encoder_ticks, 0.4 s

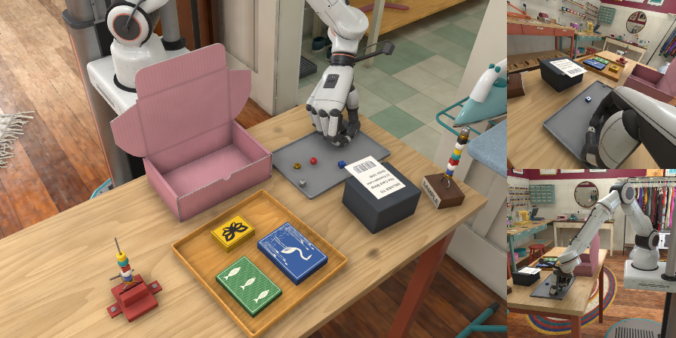R joints -49 36 100 -69 73 142, 562 322 5, 34 9 -93, 26 -96 0, 3, tips 24 47 154, 26 81 156, 9 62 101, -14 57 90, -30 55 81. Torso joints 480. Base. Camera 1176 -416 782, -59 42 -68, 58 81 0
1485,2459,3189,1269,2877,3660,3,24,47,154,26,81,156,9,62,101,-14,57,90,-30,55,81,480,0,0,2048

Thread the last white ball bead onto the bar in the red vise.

1502,2410,3217,1267,2883,3632,0,24,51,153,27,78,155,9,62,94,-14,58,84,-30,57,76,480,0,0,2048
